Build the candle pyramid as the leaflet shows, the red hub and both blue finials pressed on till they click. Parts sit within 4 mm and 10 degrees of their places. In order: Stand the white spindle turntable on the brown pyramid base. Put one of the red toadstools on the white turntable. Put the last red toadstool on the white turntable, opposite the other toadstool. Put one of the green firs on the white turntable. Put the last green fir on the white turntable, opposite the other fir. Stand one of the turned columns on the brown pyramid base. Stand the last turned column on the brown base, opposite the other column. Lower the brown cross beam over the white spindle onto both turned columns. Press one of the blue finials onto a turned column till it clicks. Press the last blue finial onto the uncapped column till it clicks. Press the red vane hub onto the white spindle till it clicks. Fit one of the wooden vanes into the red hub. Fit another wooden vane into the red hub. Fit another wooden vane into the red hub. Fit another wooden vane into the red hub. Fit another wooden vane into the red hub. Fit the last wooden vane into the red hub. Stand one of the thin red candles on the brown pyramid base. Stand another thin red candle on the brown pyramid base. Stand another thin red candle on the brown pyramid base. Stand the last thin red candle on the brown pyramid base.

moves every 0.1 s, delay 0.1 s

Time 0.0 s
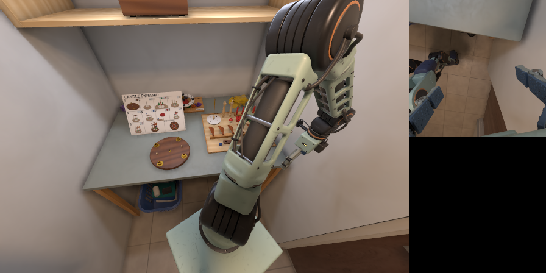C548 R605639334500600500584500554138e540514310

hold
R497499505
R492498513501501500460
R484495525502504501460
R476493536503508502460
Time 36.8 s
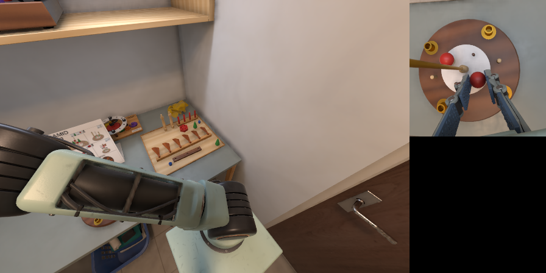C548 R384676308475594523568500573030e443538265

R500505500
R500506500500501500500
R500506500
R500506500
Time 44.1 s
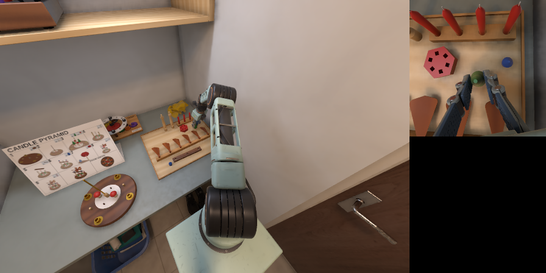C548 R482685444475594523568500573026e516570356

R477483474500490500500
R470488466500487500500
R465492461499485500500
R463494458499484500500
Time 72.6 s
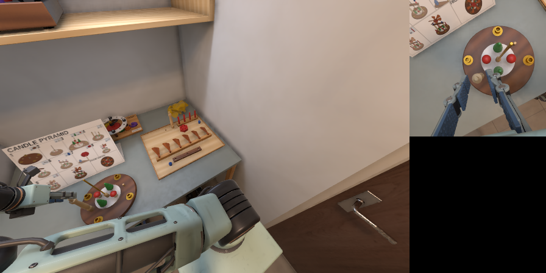C548 R361640295489594533596501528036e445544238

R524472539500500499500
R525482544
R525489548
R525495549
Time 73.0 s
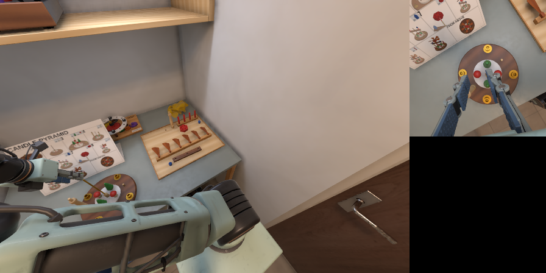C548 R370630309489594532596501529036e449535244

R525499548e501491521
R525502549
R524504549
R524505549
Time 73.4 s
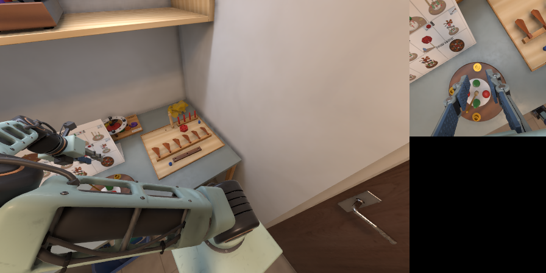C548 R382630333490594532596501529036e450530257

R524505549
R524506549
R523506548
R524506548
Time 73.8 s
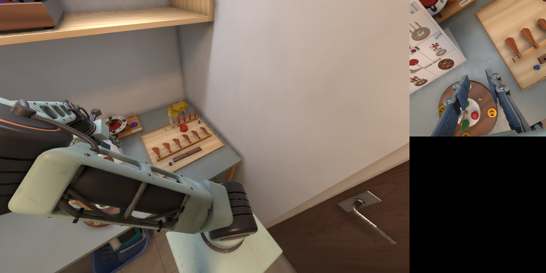C548 R392632354490594532596501528036e449529271

R524505549e500504531
R525506550
R524506548500499500500
R524506548
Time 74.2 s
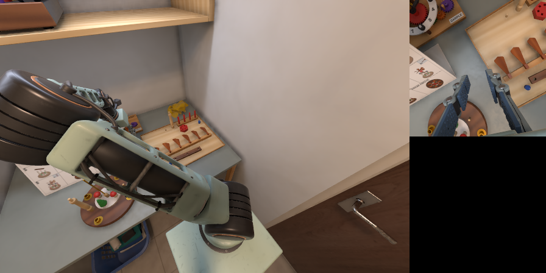C548 R402635375490594532596500529036e450531286

R524506550
R523506548501500500508
R524506548
R525506549
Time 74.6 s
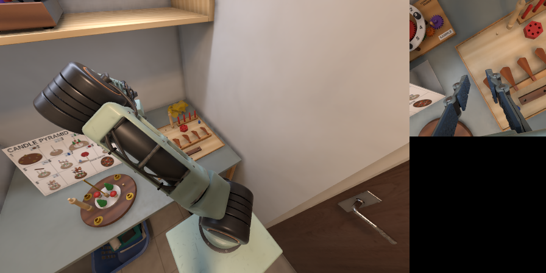C548 R413637397490594532596500529039e452536302

R524506549e508518536
R523506548e508521536
R524506548e511522537
R525506549e515524539
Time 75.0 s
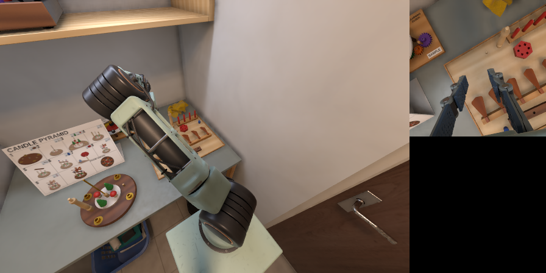C548 R423640418490594532596500529044e456545319

R524506550e517528539
R522506546e518530537
R520508541e519530533
R515510531e516527527
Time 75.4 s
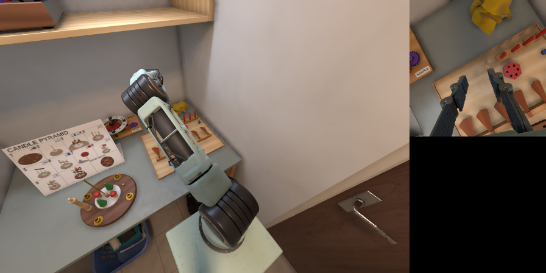C548 R432642436490594532596500529044e462555331

R508511517e508518516
R502509506
R500504502
R500501500
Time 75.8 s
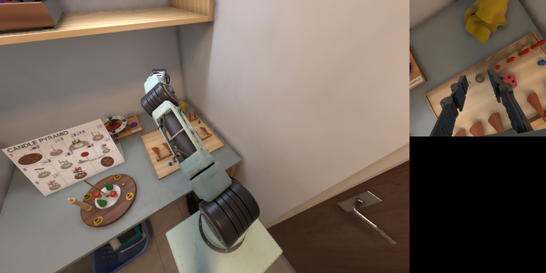C548 R436647445490594532596500529044e466564339

R500500500500500500500
hold
hold
R500509500
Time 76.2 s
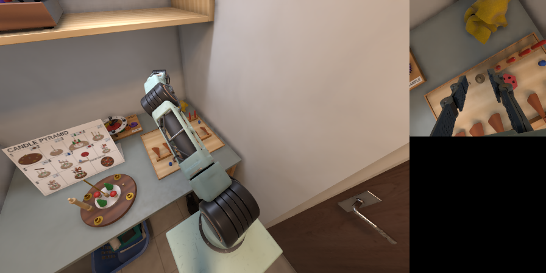C548 R436647445490594532596500529044e466564339

R500519500
R500528500
R500530500500499500490
R500524500
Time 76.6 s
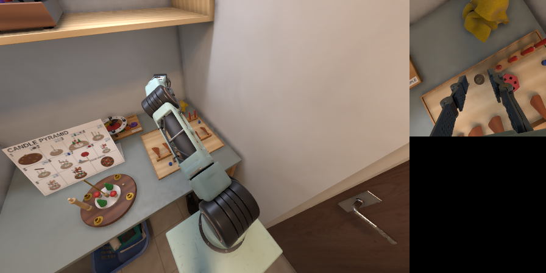C548 R436654445490594532596500529044e466567340

R500514500
R500506500
hold
hold
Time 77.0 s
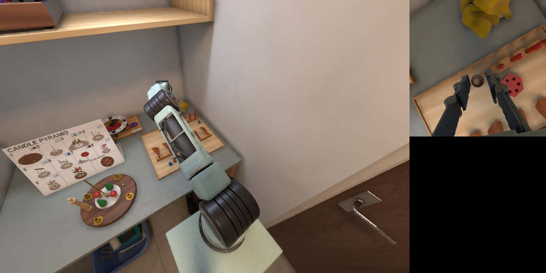C548 R436661445490594532595500530034e466571341

R500500500500500500484
hold
hold
hold
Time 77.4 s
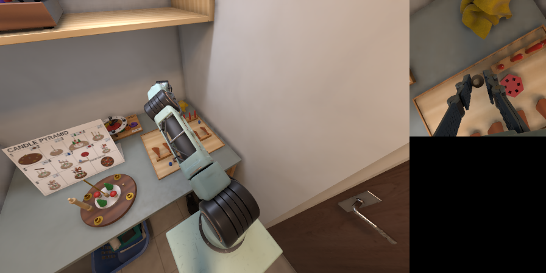C548 R436661445490594532595500530023e466571341

hold
R500500500500500500495
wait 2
R499493500
R499486499
R499480496
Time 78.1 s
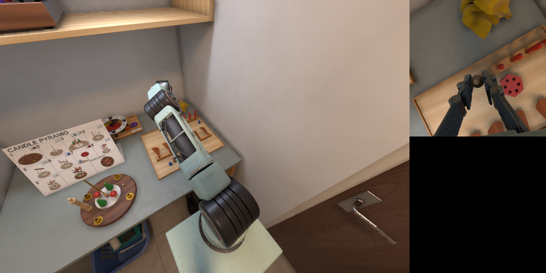C548 R436661445490594532595500530022e466570341

R497479490
R491482476
R486487462
R482492452e478465462
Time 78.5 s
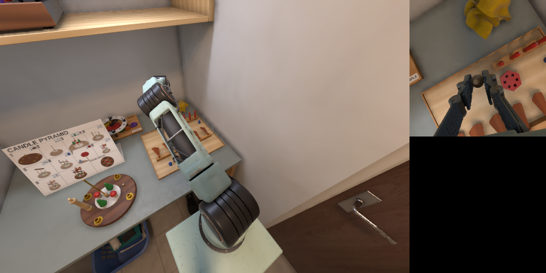C548 R433652438489594532595501530022e461556332

R482496449
R482498448
R482498449
R482499449
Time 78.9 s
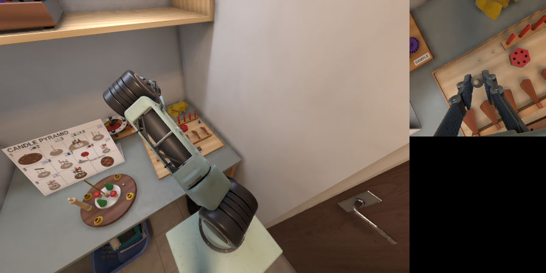C548 R426650416489594533595501530022e455543315

R482499448
R481498447
R481498448
R481499448
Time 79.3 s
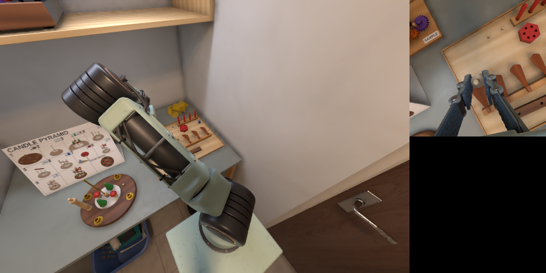C548 R418649393489594533595501530022e451535299

R482499448e492491459
R482498450e492493460
R481498448
R481498448500501500500
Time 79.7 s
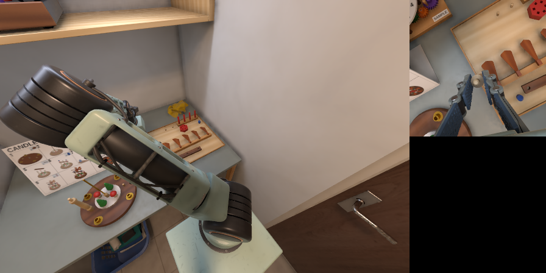C548 R410648371489594532595501530022e449531282

R480499448
R480500449
R479501449
R478501451
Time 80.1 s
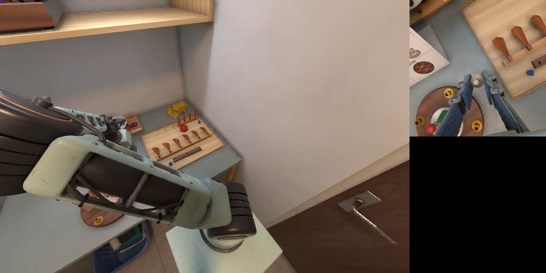C548 R402648348489594533596501529022e449530265

R476503452
R476505457
R477505464
R483505477
